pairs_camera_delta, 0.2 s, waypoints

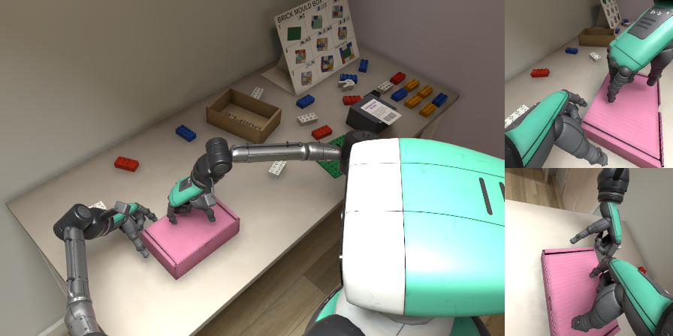R -149 127 1049, 14 68 72, -99 9 11, 56, tips 15 -2 124, 15 93 126, 7 43 74, -10 40 66, -21 39 59. L -255 165 1049, 48 66 58, -2 67 -74, 65, tips 15 8 124, 15 -101 125, 6 -44 75, -10 -40 66, -21 -39 59. Base. Camera 945, 5 -69 -73

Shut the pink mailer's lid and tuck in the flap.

R: position x=+0 y=+4 z=+10 rotation rx=-0.2 ry=-5.1 rz=-0.9 grip=+4 thumb thumb_x=+0 thumb_y=+0 thumb_z=+0 index index_x=+1 index_y=+7 index_z=-1 middle middle_x=+0 middle_y=+0 middle_z=+0 ring ring_x=+0 ring_y=+0 ring_z=+0 little little_x=+0 little_y=+0 little_z=+0 | L: position x=-1 y=+0 z=+1 rotation rx=-0.1 ry=+0.1 rz=+0.0 grip=-1 thumb thumb_x=+0 thumb_y=+0 thumb_z=+0 index index_x=+0 index_y=+0 index_z=+0 middle middle_x=+0 middle_y=+0 middle_z=+0 ring ring_x=+0 ring_y=+0 ring_z=+0 little little_x=+0 little_y=+0 little_z=+0 | base forward=+0 left=+0 turn_left=+0.0
